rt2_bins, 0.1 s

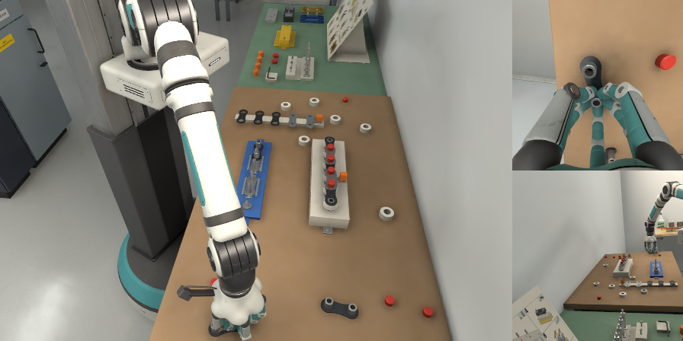R 593 -385 869, 0 0 -100, 36 93 0, 12, tips 0 -14 146, 12 -4 143, 8 10 146, -8 12 146, -15 -4 146. Base. Camera 805 -648 1620, -39 61 -69, 85 53 0

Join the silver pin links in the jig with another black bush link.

0 123 137 133 128 128 135 254 128 128 128 128 128 128 128 128 128 128 128 128 128 128 128 128 128 128
